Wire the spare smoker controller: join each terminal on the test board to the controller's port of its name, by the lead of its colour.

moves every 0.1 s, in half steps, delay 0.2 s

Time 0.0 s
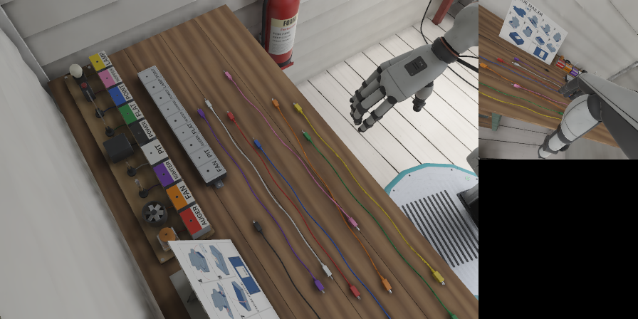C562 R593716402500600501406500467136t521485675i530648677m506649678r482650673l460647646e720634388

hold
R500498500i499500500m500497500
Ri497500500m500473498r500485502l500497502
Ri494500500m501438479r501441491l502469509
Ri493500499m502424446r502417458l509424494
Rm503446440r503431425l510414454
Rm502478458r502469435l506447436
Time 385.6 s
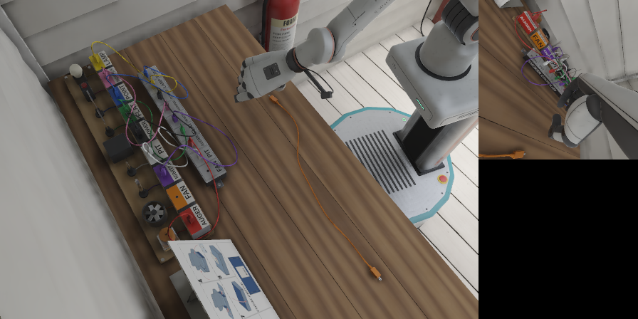C562 R508745441476589538409493459008t525545653i526587655m509562604r486557593l470556584e623617460

R549538530522482518500
R554546531523478519500i500501501
R549550528525478520500
R542552523523482516500
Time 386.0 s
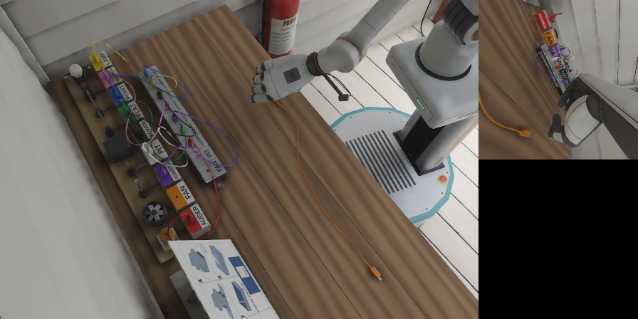C562 R517752447460579547416489446009t525544654i525588656m509562605r486557594l469556584e623617459

R532548517518486513500
R520536513512492507500
R511520509
R506508506
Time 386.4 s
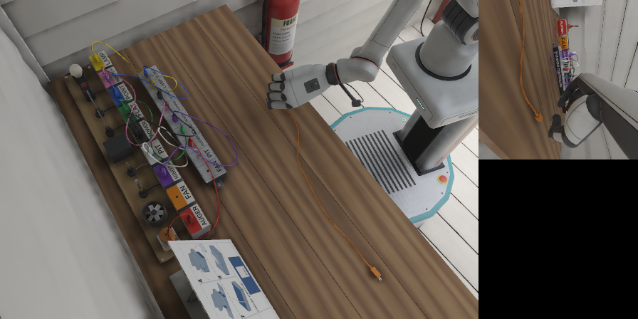C562 R525762451444565551426489434010t525544654i525589657m509562605r486557594l469556584e613622455

R503502502500500500500
hold
hold
hold
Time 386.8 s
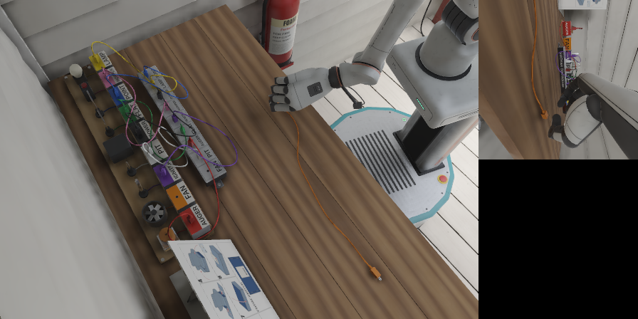C562 R526764452444565552426489434010t525544654i525589657m509562605r486557594l469556584e612623454

hold
R501498503
R500498504
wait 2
R496512507
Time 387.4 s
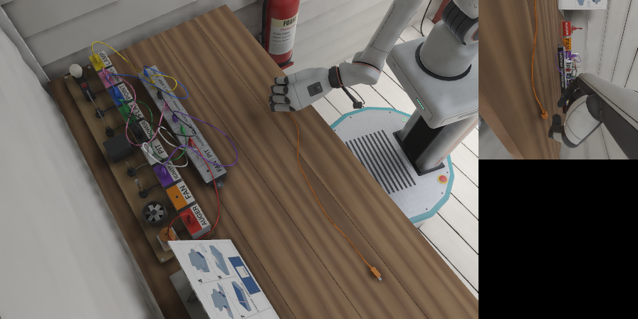C562 R525764452444565552426489434010t525544654i525589657m509562605r486557594l469556584e612623455

R490524513500498500500
R485532517
R484536518
R492534514499498502500
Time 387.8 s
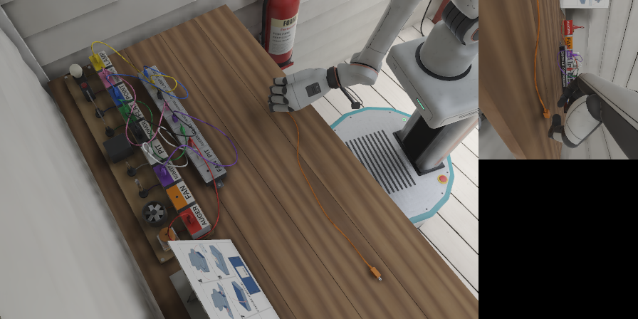C562 R524767454444565551426489433010t525544654i525589657m509562605r486557594l469556584e606626455

R498526508
R501516503
R501510503
hold
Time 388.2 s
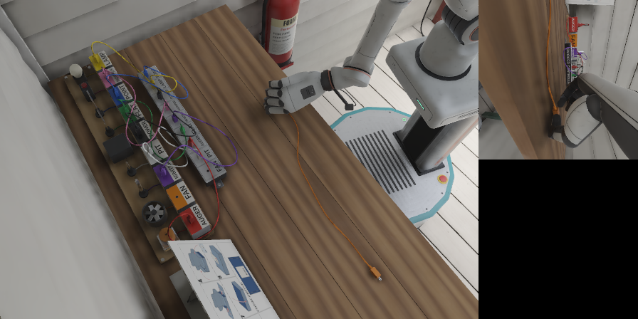C562 R522774456443565551427489432009t523545654i525589657m509562605r486557594l469556584e599631454

Rt503500502
R499504502
Rt504499503
R499504502500500500500t503501502i500497500
Rt502503502i500495500
Rt502503501i500495500
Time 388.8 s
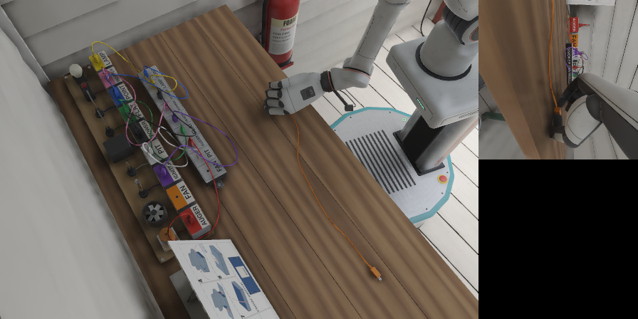C562 R522774456443565551427489432009t522545653i525588657m509562605r486557594l469556584e599631454

Rt503503501i501495500
Rt503503501i501494500
hold
Rt502503500i500494499
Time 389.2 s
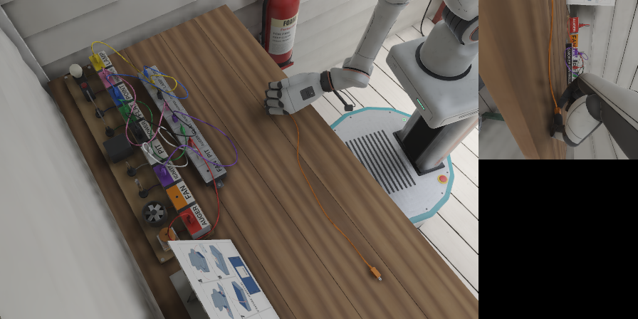C562 R521774456443565550427489432002t522549654i526583657m509561605r486557594l469556584e599632455

Rt502499500i500498499
Rt503501499i501497498m500500498r500500499l501500499
Rt503502499i501496498m500499495r500500496l501500496
hold
R505498503t502503500m500500495r500500496l501501496
R505490503m500500495r500500496l501501496
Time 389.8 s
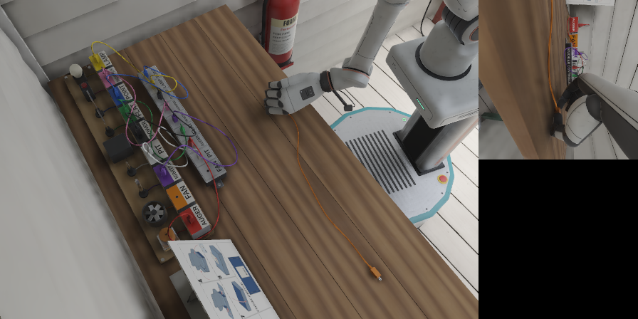C562 R521774456443565550427488432001t523549654i526581657m509561601r486557590l470556581e599632455

R503478502
R502468501m500500496r500501496l500501497
R500472500t500502499i500498499m500502498
R500482500r500502499
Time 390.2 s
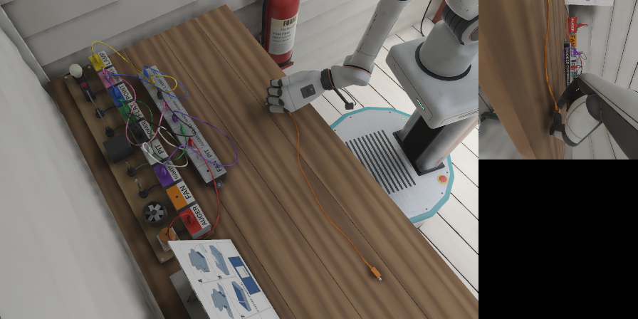C562 R522770456443565550427489432000t524549654i526581657m509561595r486557585l470557577e603628456

R501492503m500501501l500500501
Rm500500502
R502498501
hold
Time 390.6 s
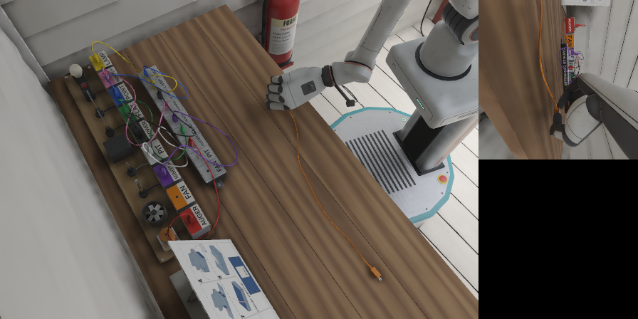C562 R522768456443565551427489432001t524549654i526581657m509562596r486559585l469558577e605627456

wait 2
R500488500497502501500t501505498i501495498m500500501r499500501l501499501
R498474499494504501500t501509496i502491496m500500499r499500500l501500500
R495460492486512503500t501512495i502488494m500501497r500501497l501501498
R491450488479520508500m500500496r500501496l501501497
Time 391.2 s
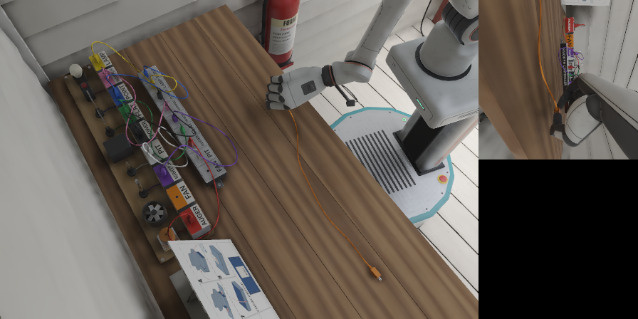C562 R521766456443565550427488433000t524550654i526580657m509562596r486559586l469557578e608625457

R489448484476524509500t502513495i502487494m500500496r500501496l500501497
R486452484476526509500t502516493i503485492m500501496r499501497l500501497
R483456478475526510500t503518491i504483490
R481464474475526510500t503521489i504480488r500501498
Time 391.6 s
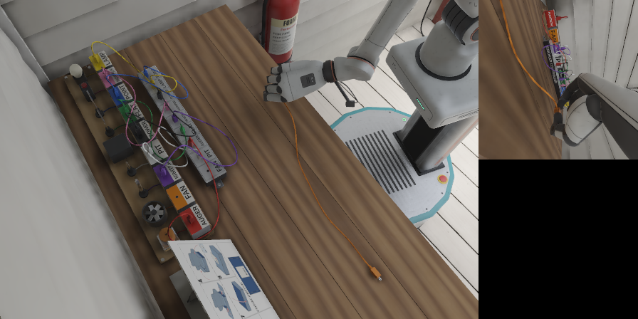C562 R519756453447570547419474448000t523550654i526580657m509563592r486560582l469559574e616620457

R477470469475526510500t504522488i502478486
R472476466476524509500t505525486i498477485r500501499
R471484463476524509500m500500499
R472488462475524510500i505476484
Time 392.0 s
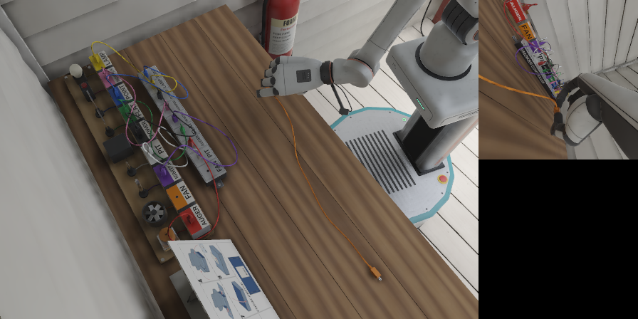C562 R514749446451576543413460472000t522551654i527580657m509564590r486560580l469559573e618620453

R470490461475524510500
R470492461475526510500
R469494462475524510500
R470496461475524510500
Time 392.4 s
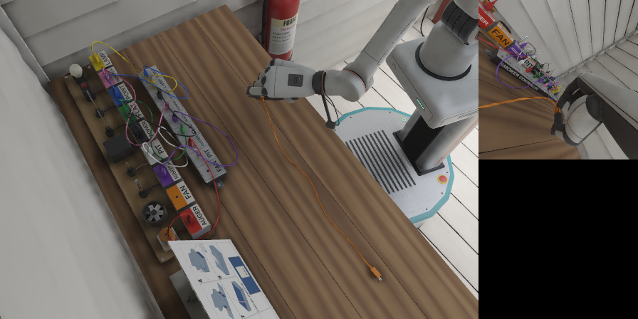C562 R508747437453581536413450498000t522551654i526580657m509564589r486561580l469559572e614624447

R472498462476524509500
R472500462476524509500
R470500461473524509500
R469498462473524509500
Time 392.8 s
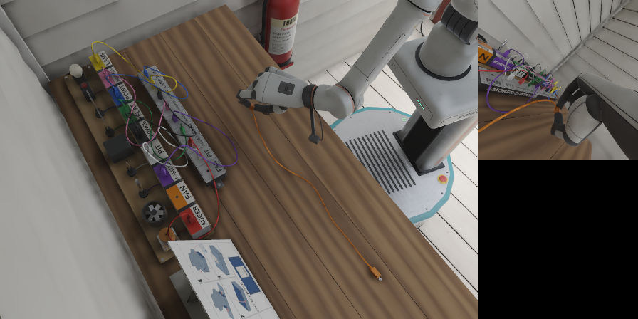C562 R501747428453584528419447525000t522551654i526580657m509564589r486561580l469559572e610629440

R470498461475526510500
R470498461475526510500
R470498461475524510500
R470498461475522510500
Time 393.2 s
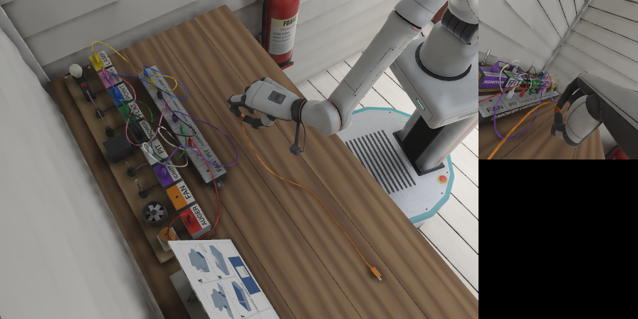C562 R493747417452585520432449553000t522551654i526580657m509564589r486561580l469559572e605635434

R470500461473522509500
R469498462473524509500
R471498463474524508500
R470498461476524509500
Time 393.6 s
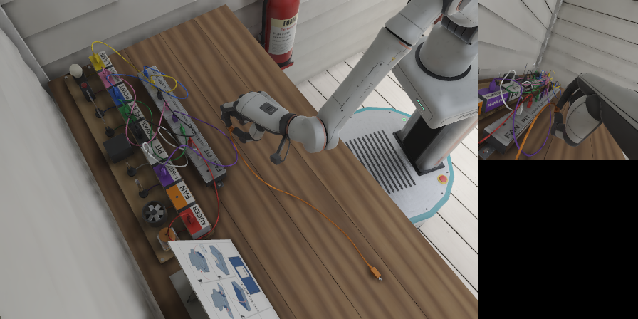C562 R485748408448585512448458574000t522551654i526580657m509564589r486561580l469559572e601642428

R470500461473524509500
R470502461473524509500
R470500461473524509500
R470502461473524509500
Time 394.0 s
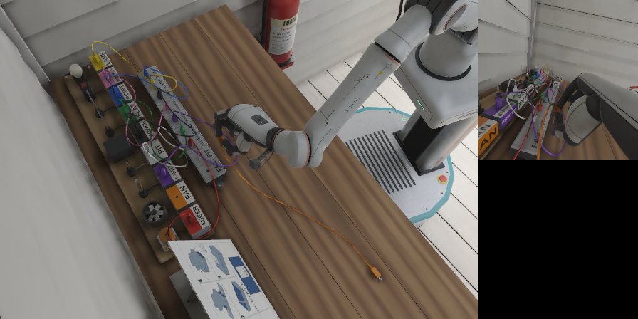C562 R479748400445583506464470588000t522551654i526580657m509564589r486561580l469559572e597652423

R469504462475524510500
R471510463475524510500
R473520467473522509500
R478530475476518509500
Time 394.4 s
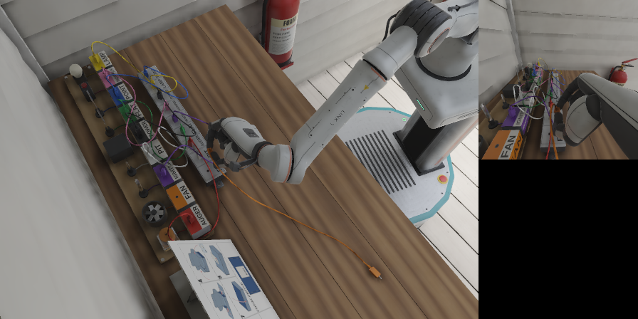C562 R472749390439580501484486598000t522551654i526580657m509564589r486561580l469559572e592665418

R488538485485512505500
R496538495493506503500t506526486i505474483
R500526500
R499512502t506525487i505475484
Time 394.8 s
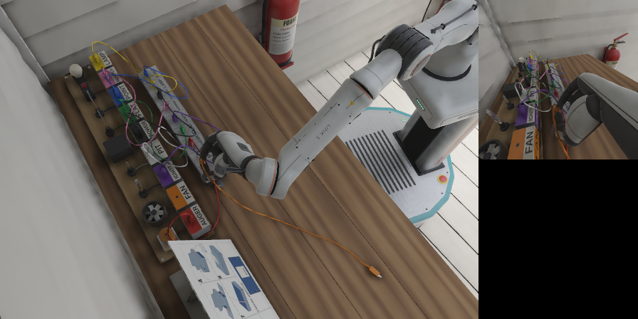C562 R467757385436576499497500600000t522551654i526580657m509564589r486561580l469559572e589678415

R501502503t505521490i504479487m500501499r499501498l500501499
Rt505516492i503483490m500501497r499501497l500501498
Rt504513495i502486493m500501498r500502498
Rm499500500r500501500
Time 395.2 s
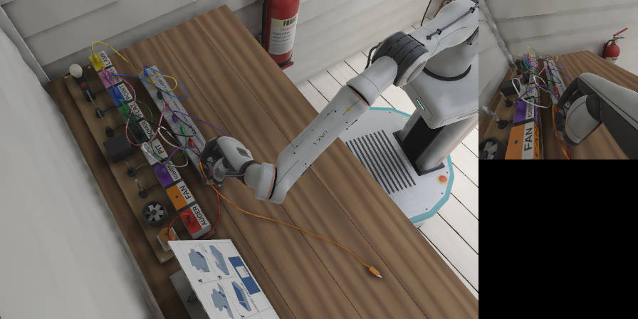C562 R467759385435576498497500600000t522551654i526580657m509564588r485561579l469560572e588679415

Rm500500502l501499501
R502504504
R504512505
R511516509
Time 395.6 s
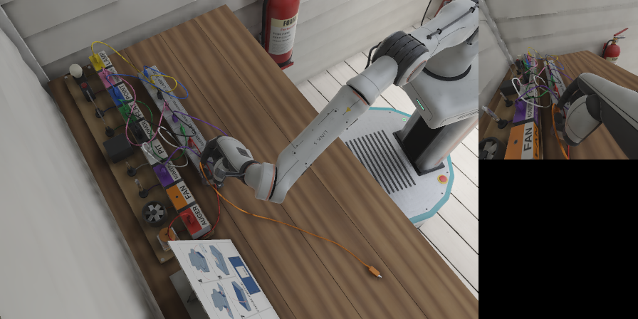C562 R467759385435576498497500600000t522550655i526579658m509565588r486562578l468560571e588679415

R521510515
R519506514
R511512509498502499500t504515493i503485491m500499501r500499500
R502514504t504514494i503486492m500499500
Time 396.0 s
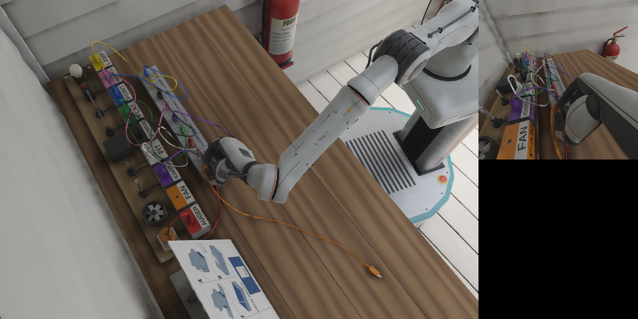C562 R470762387435576498497500600001t522550655i526579658m509565588r486562579l469560571e589675416

R502514504t503515494i503485492
R501514503t503518492i503483490
Rt504520491i504481489
Rt504523489i505478487
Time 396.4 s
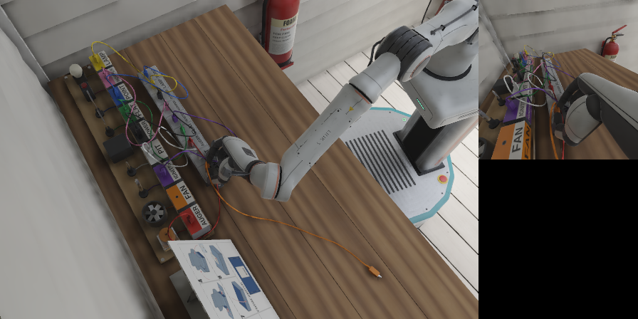C562 R471764387435576498498501600000t523550654i526579657m509564588r486561579l469559572e589676416

R501510503t504525487i505476485
Rt505527486i506474483
R499512502
R496518502
